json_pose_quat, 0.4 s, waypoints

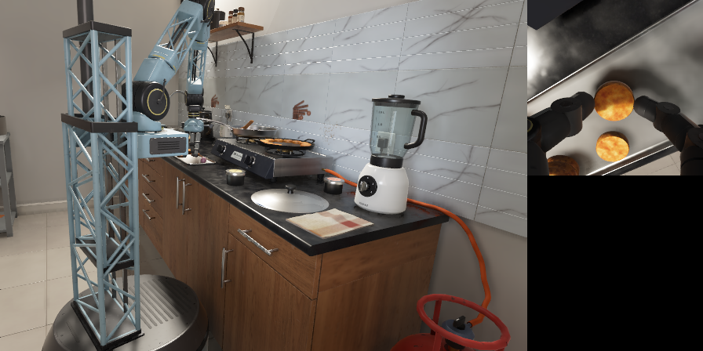R 486 331 860, 4 -3 -100, -70 -71 0, 40, tips 0 -34 175, 30 111 168, 0 30 177, -30 100 174. Base. Camera -464 -1168 1157, 68 69 -23, 72 -69 7
{"arm": {"position": [0.486, 0.331, 0.860], "rotation": [0.009, 0.925, -0.379, 0.025], "gripper": 0.040, "thumb": [0.000, -0.034, 0.175], "index": [0.030, 0.111, 0.168], "middle": [0.000, 0.030, 0.177], "ring": [-0.030, 0.100, 0.174]}, "base": [0.000, 0.000, 0.000]}

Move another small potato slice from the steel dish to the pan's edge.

{"arm": {"position": [0.517, 0.403, 0.986], "rotation": [0.019, 0.890, -0.455, 0.021], "gripper": 0.025, "thumb": [0.000, -0.030, 0.175], "index": [0.030, 0.112, 0.168], "middle": [0.000, 0.025, 0.177]}}
